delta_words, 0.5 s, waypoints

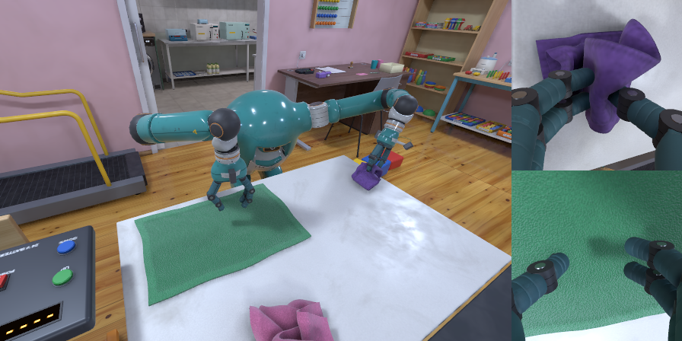R -51 449 512, 5 100 2, 94 -5 32, 46, tips 0 -32 146, 12 31 147, -12 31 147. L 437 467 744, -34 90 -28, -70 -44 -57, 8, tips 0 15 146, 12 -10 147, -12 -10 147. Base. Camera 1279, 2 55 83, 100 -3 0

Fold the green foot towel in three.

R open 1t500500500i500500500m500501500 L right 7 up 40 away 11 tipaway 11 tipright 14 open 39t500518499i500479500m500479500
